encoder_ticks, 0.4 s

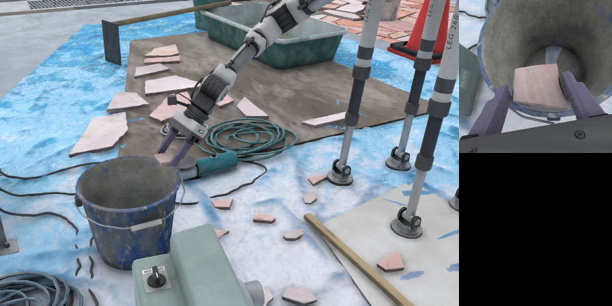R joints -110 -59 67 89 31 -34 -140, 821 -103 295, 66 10 -75, 15 -99 -1, 65. Torso joints 317. Camera 1178 951 917, -40 -78 -48, -90 44 3
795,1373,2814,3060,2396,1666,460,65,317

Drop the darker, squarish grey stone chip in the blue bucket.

754,1393,2855,2986,2438,1685,399,55,317
